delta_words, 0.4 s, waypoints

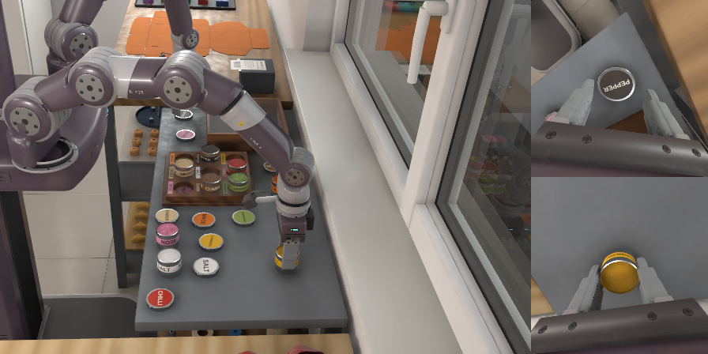R 100 856 1000, -1 100 1, -9 -1 100, 48. L -189 858 1666, 0 100 0, 64 0 77, 70. Base. Camera 893, 3 55 83, 100 -6 0

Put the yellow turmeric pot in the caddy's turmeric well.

R left 1 up 13 away 3 tipaway 0 close 10 L right 0 B500500500
